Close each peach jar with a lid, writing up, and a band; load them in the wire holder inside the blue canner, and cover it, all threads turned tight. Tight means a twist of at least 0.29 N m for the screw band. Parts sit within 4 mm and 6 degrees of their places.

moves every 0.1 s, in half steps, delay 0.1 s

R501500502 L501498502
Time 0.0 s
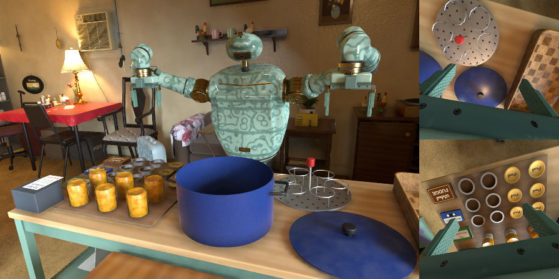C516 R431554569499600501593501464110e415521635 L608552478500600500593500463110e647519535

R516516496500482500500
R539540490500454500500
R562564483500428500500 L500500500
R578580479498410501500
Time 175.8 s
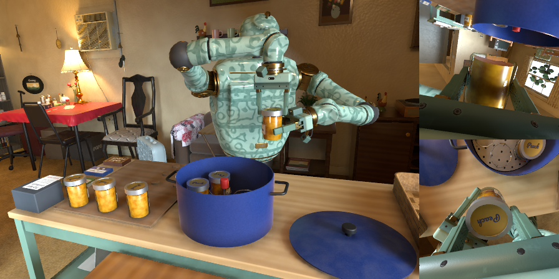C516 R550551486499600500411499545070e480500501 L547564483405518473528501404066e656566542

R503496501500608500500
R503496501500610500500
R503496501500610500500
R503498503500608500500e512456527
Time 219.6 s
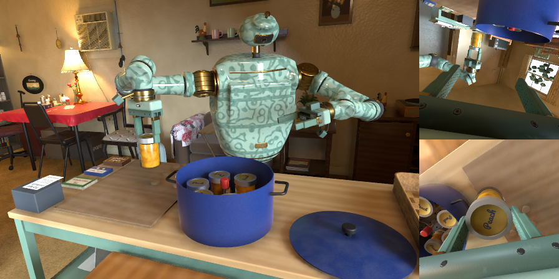C516 R453565477499600499417500555070e420527541 L563561488405517473528500404096e667565553

R633466512501438497500e536472442
R635470513499438498500e543468439
R633472514500438500500
R633474514500438500500
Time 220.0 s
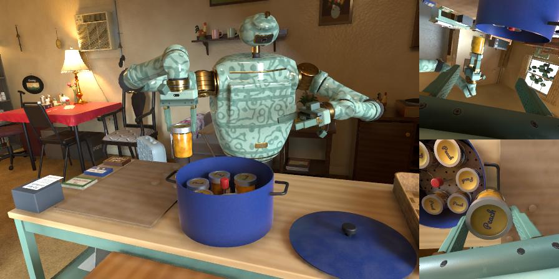C516 R480559479500600499401500513070e427521529 L563561488405517473528500404096e667565553

R633478514501438497500
R635480513501438497500
R636482515499438498500
R634482516499440498500
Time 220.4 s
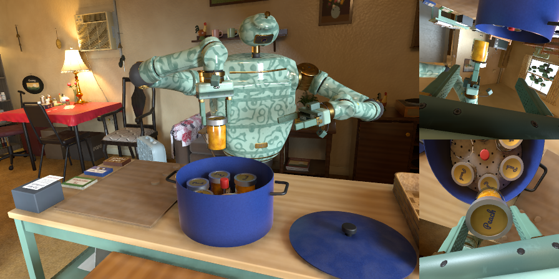C516 R508555482499600500405500469070e442516514 L563561488405517473528500404096e667565553

R633484514499438498500
R632484515499440498500
R623486514499444498500
R607488513500450500500
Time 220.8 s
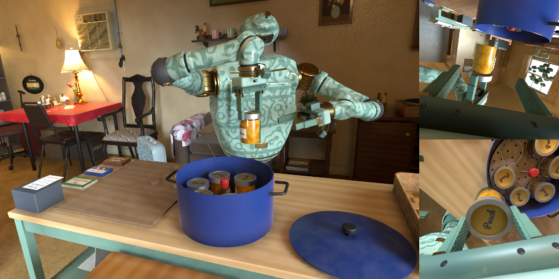C516 R535552484500600500427500431070e463513501 L563561488405517473528500404096e667565553

R576490510500464500500
R548492508499478498500
R524496506501488497500
hold
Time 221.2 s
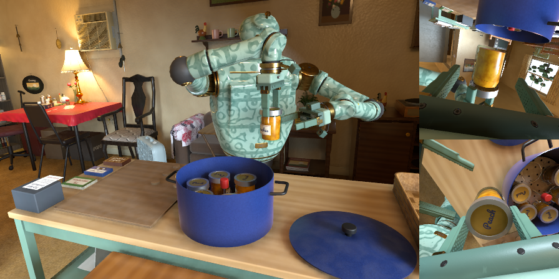C516 R550551486500600500445500416070e479513497 L563561488405517473528500404096e667565553

R503496501500500500500
hold
hold
hold
L474502493
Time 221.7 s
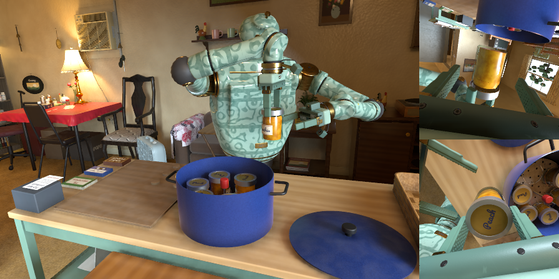C516 R550551486500600500446500416070e481513497 L563561488405517473528500404096e667565553

L449506485
L438510483e462498456
L439510485
L453506488
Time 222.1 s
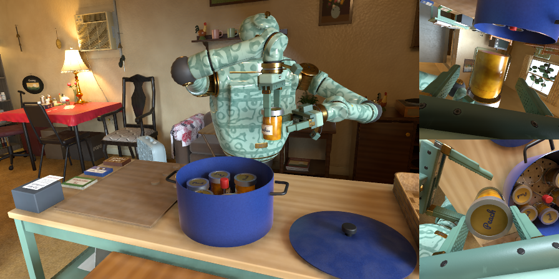C516 R550551486500600500446500416070e481513497 L555562485405517473528500404096e662566547

L471504492500500500460
L486500497
hold
hold
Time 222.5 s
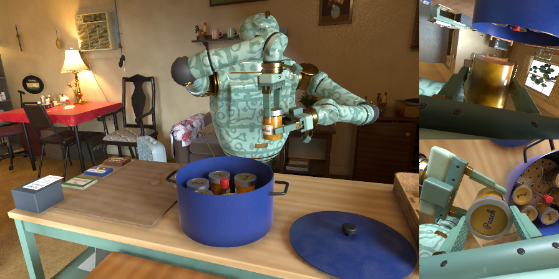C516 R550551486500600500446500416070e481513497 L547564483405517473528500404067e656566542

hold
hold
R499498503500526500500
R499498503500554500500
R501496502500582500500
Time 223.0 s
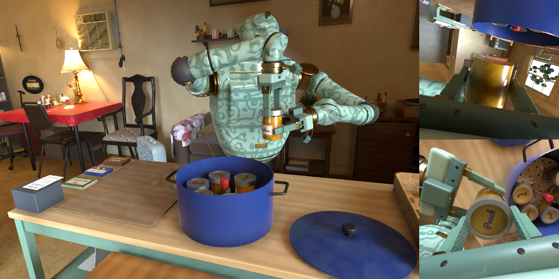C516 R550551486500600500440500420070e480513497 L547564483405517473528500404066e656566542

R501496502500602500500
R501496502500610500500
R501496502500612500500
R501496502500612500500
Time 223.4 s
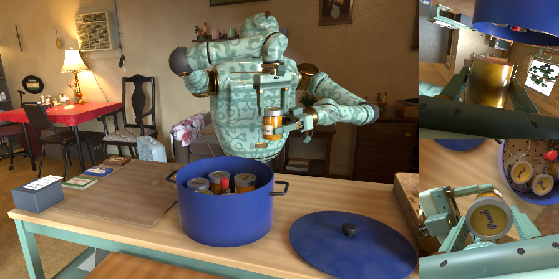C516 R550551486500600499403500477070e479505499 L547564483405517473528500404066e656566542

R501496502500612500500
R501496504500612500500e505448526
R501496504500614500500
R501496504500614500500
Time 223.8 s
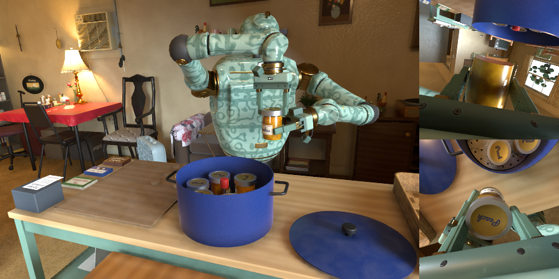C516 R550551486499600499418500557070e480495504 L547564483405517473528500404066e656566542

R501496504502614499500
R501498502501614497500
R501496504499612498500e511472519
R501496504500612500500e507488508
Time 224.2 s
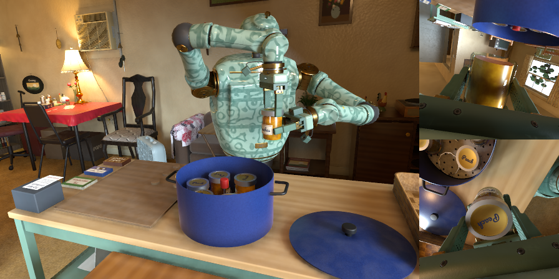C516 R550551486499600499488501599070e483486509 L547564483405517473528501404066e657566542

R501498504502610499500e503498501
R501498502502592499500e499504496
R501498502502572499500
R499498503500544500500
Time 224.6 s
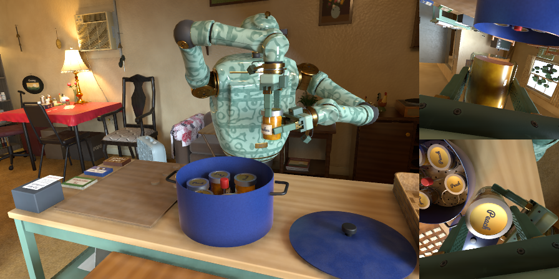C516 R550551486498600500558501581071e484485510 L547563484405517475525500403066e656567542

R500498504500522500500
hold
R501498502500506500500
L502500495502492499530
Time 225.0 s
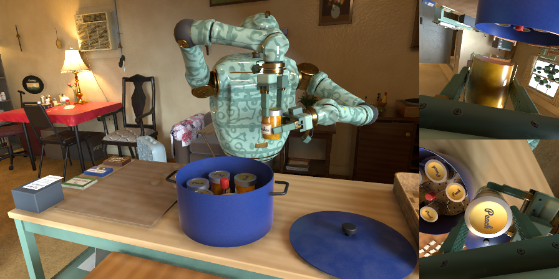C516 R550551486498600500572502570071e484483511 L547563484404517476524500403066e656567542

L502500495
hold
L502500499
L505498502
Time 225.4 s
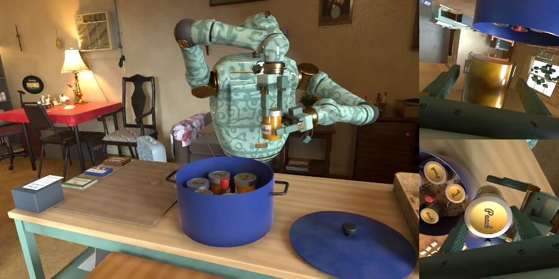C516 R550551486498600500574501568071e484483511 L547563483405517474527500404096e656566542

L526494507
R497496497500498500500 L550492513
R484496474500490500500 L563490519
R468498444500482500500 L559488521
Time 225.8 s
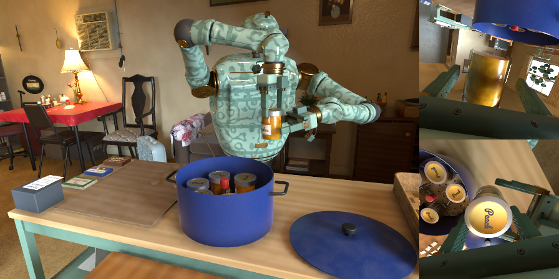C516 R550551486498600500573501568071e484483511 L553563485405518473528500404096e660566545

R454500417499476498500 L544492514
R444502401499470498500 L527494509
R442504396499468498500 L513496506500500500500
R442510396500468500500
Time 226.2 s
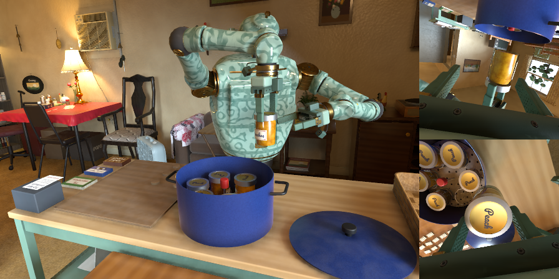C516 R541552470499600500560500580071e479491506 L563561488405517473528500404096e666565552

R448522406498468501500
R455538421498472501500
R471560451498482501500
R489580481499490498500
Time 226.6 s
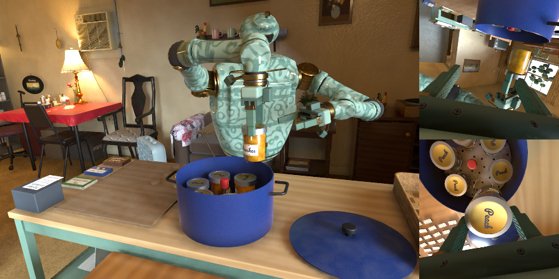C516 R531557450500600500541500591071e479503500 L563561488405517473528500404096e667565552

R499588498
R501586502500498500500e498540488
R501566504e500526494
R501546504
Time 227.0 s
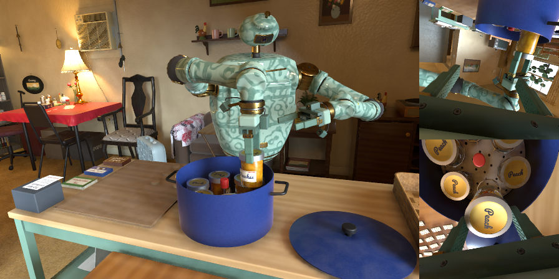C516 R529575447500600500536500593071e478513497 L563561488405517473528500404096e667565552

R501528504
R500518504
R501506502
hold
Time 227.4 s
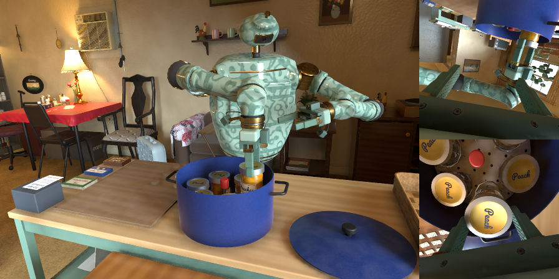C516 R529583447500600500536500593071e477517496 L563561488405517473528500404096e667565552

R501496502
hold
R501500502
R501514502499500503500
R502528499500500504500
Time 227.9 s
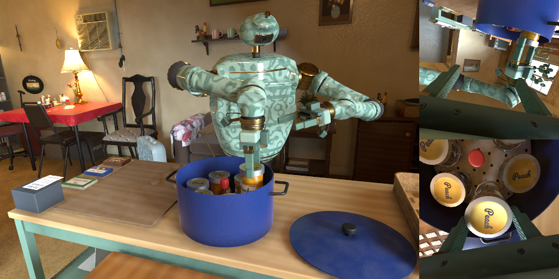C516 R529584447500600500536500593071e478517496 L563561488405517473528500404096e667565552

R502530499
R500524500
R499518503
R499516503
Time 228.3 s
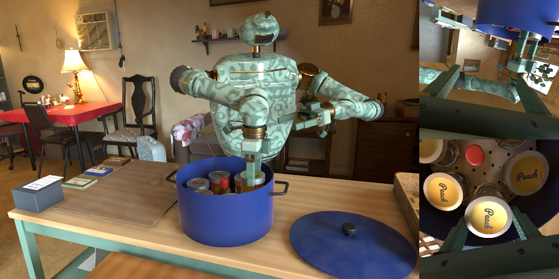C516 R529591446498600500536501593071e479521495 L563561488405517473528500404096e667565552

R501524502
R501534502
R499534503
R499526503
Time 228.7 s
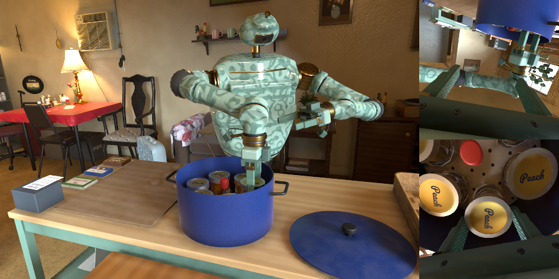C516 R530597446498600500536500593071e479524495 L563561488405517473528500404096e667565552

R501516502
R500510500
R500504500
hold
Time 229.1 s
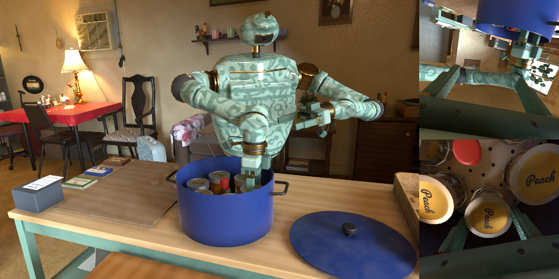C516 R529602446498600500536500593071e480527495 L563561488405517473528500404096e667565552

hold
R501502502500500500510 L538504494503500486500
R501498502 L578508486508500471470
R501476502 L610510480511500462500
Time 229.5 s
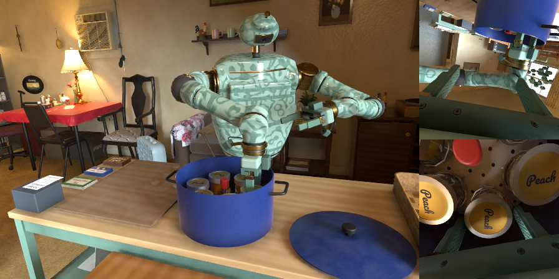C516 R529602446499600501536500593080e480527495 L568561487407524473528500404096e668563553

R500448500 L624512477513500455500e540424515
R498424501e496452506 L634512475514498452500e532422511
R498414505 L636510476514498452500
R489428515 L639510478514500452500
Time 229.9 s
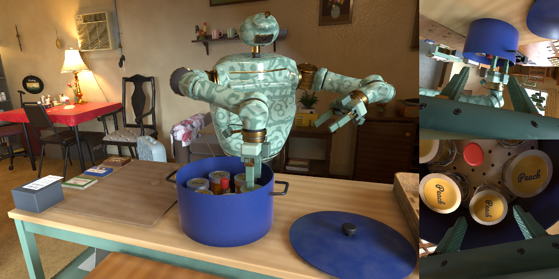C516 R529590446499600500536501593081e479522495 L595564482419554476528500404066e676549556

R475454531500500500478 L638512476514500452500
R451476557 L638512476515498449500
R430488582 L639510478515498449500
R422494593 L639510478513500450500
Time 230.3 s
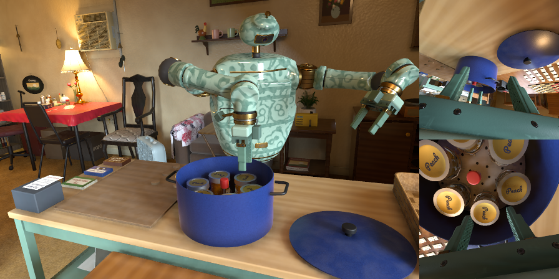C516 R522581455499600500536501593059e470514499 L624566477442580483529500404066e678538555

R421496596 L641512477513500450500
R421498596502500499500e401492565 L643514478515498449500
R422498593 L642516479513498450500e474468465
R430500586502500499500 L627516480513500455500
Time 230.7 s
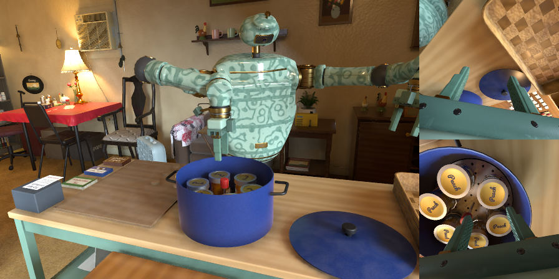C516 R506581475500600499536501593059e447511511 L654569473473596492529501404066e674531549

R438500574 L613518483511500460500
R456502553 L577522488508500469500
R474500533 L546522491505500479500
R487500518 L520514497
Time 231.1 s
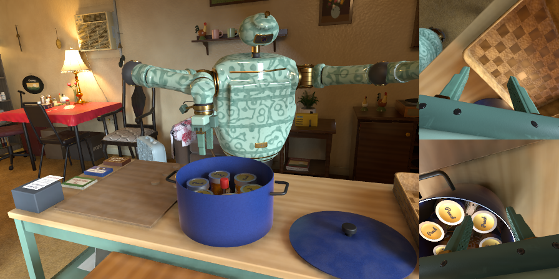C516 R494581489500600499536500593059e433514524 L674573470497600500529501404066e668528542

hold
L500500500499500498500
hold
hold
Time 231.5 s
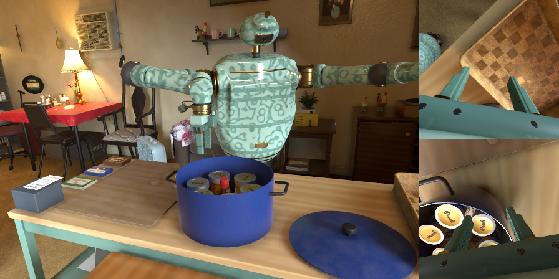C516 R493581490500600500536500593059e431515526 L676574470500600500529500404066e667529541

hold
R498500501
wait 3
B500500497
B501501487
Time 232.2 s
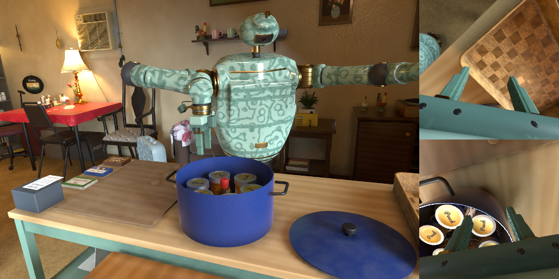C516 R493581490500600500536500593059e431515526 L676574470500600500529500404066e667529541

B502501473
B503502459
B504503447
B505503437
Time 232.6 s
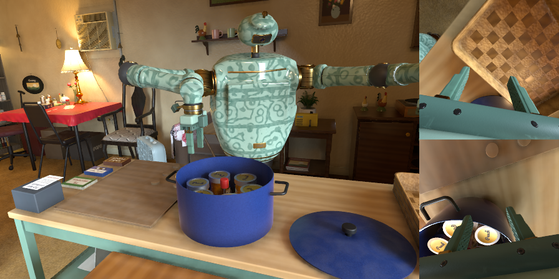C516 R484581495500600500544500590059e426515533 L664574458500600500520500402066e663529532

B505503431
B505504426
B505504423
B506504425
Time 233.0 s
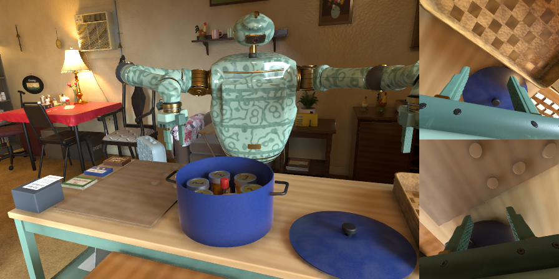C516 R464581509500600500562500579059e417515557 L632574435500600500499500400066e648529509

B506503431
B505503438
B503502448
R501498502 B503502460
